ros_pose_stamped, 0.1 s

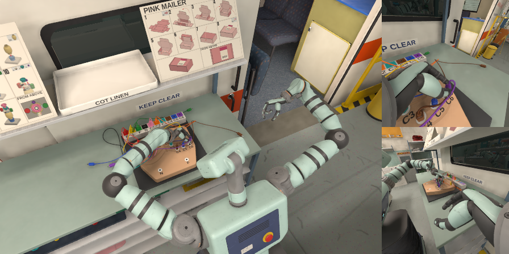R 432 -362 199, -51 57 -64, 74 67 0, 16, tips 13 19 104, 13 59 105, 5 37 62. L 560 2 97, -44 -60 -67, -87 46 16, 2, tips 8 -29 105, 13 -48 106, 5 -38 53. Base. Camera -134 322 1096, 58 -28 -76, -45 -90 -2
right_pose: {position: {x: 0.4322, y: -0.3617, z: 0.1987}, orientation: {x: -0.367, y: -0.828, z: -0.172, w: 0.387}}
right_gripper: {position: 0.0161}
right_thumb: {thumb_x: 0.0132, thumb_y: 0.0194, thumb_z: 0.1040}
right_index: {index_x: 0.0133, index_y: 0.0593, index_z: 0.1050}
right_middle: {middle_x: 0.0048, middle_y: 0.0369, middle_z: 0.0620}
left_pose: {position: {x: 0.5599, y: 0.0017, z: 0.0974}, orientation: {x: 0.499, y: -0.764, z: 0.145, w: 0.382}}
left_gripper: {position: 0.0015}
left_thumb: {thumb_x: 0.0081, thumb_y: -0.0290, thumb_z: 0.1049}
left_index: {index_x: 0.0132, index_y: -0.0483, index_z: 0.1058}
left_middle: {middle_x: 0.0052, middle_y: -0.0380, middle_z: 0.0526}
base: {forward: 0.0000, left: 0.0000, turn_left: 0.000}

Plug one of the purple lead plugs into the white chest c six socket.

right_pose: {position: {x: 0.4317, y: -0.3616, z: 0.1990}, orientation: {x: -0.367, y: -0.828, z: -0.172, w: 0.387}}
right_gripper: {position: 0.0163}
right_thumb: {thumb_x: 0.0133, thumb_y: 0.0194, thumb_z: 0.1037}
right_index: {index_x: 0.0131, index_y: 0.0601, index_z: 0.1050}
right_middle: {middle_x: 0.0047, middle_y: 0.0369, middle_z: 0.0621}
left_pose: {position: {x: 0.5659, y: 0.0019, z: 0.0951}, orientation: {x: 0.500, y: -0.764, z: 0.146, w: 0.382}}
left_gripper: {position: 0.0000}
left_thumb: {thumb_x: 0.0136, thumb_y: -0.0453, thumb_z: 0.0998}
left_index: {index_x: 0.0154, index_y: -0.0343, index_z: 0.1006}
left_middle: {middle_x: 0.0052, middle_y: -0.0379, middle_z: 0.0526}
base: {forward: 0.0001, left: 0.0000, turn_left: 0.000}
